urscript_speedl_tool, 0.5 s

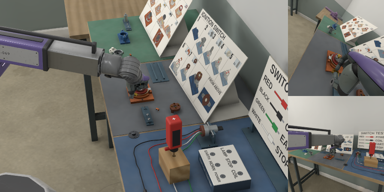R -73 1096 1527, -4 100 1, 24 0 97, 0, tips 18 37 104, 20 57 103, 7 32 74, -8 29 67, -17 31 58. Base. Camera 1153, -2 58 81, 100 3 0

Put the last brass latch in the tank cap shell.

speedl(in_tool([-0.001, 0.042, -0.008, -0.04, 0.03, 0.68]), a=5)
rq_move(255)
set_thumb([0.000, 0.000, 0.000])
set_index([0.000, 0.000, 0.000])
set_middle([0.000, 0.000, 0.000])
set_ring([0.000, 0.000, 0.000])
set_little([0.000, 0.000, 0.000])
set_base([0.000, 0.000, 0.000])
